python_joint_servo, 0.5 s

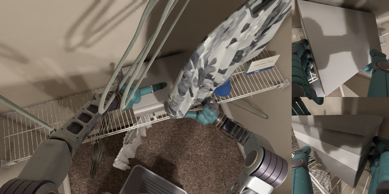R joints -7 58 -16 98 93 81 -67, 730 156 1126, 13 99 -1, 99 -13 0, 202, tips 0 -119 232, 37 118 234, 0 118 235, -37 117 235. L joints 71 -8 47 133 56 19 48, 615 342 1228, 66 -18 -73, 39 -75 53, 202, tips 0 119 232, 37 -117 235, 0 -117 234, -37 -117 234. Torso joints 156. Camera 226 104 2308, 31 18 -93, 48 -88 -1
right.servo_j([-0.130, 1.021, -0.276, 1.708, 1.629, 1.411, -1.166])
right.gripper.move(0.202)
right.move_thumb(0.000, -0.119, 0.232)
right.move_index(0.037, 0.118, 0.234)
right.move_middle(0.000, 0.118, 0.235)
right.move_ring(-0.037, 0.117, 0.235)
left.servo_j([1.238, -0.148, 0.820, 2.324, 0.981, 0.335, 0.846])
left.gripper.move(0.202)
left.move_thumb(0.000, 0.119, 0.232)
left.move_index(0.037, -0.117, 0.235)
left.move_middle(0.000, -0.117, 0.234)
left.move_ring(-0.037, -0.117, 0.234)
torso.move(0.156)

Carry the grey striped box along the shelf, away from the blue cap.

right.servo_j([-0.206, 1.004, -0.238, 1.851, 1.681, 1.373, -1.286])
right.gripper.move(0.192)
right.move_index(0.037, 0.106, 0.238)
right.move_middle(0.000, 0.108, 0.238)
right.move_ring(-0.037, 0.109, 0.237)
left.servo_j([1.280, -0.226, 0.614, 2.359, 1.097, 0.561, 0.578])
left.gripper.move(0.193)
left.move_thumb(0.000, 0.120, 0.232)
left.move_index(0.037, -0.108, 0.238)
left.move_middle(0.000, -0.108, 0.237)
left.move_ring(-0.037, -0.107, 0.238)
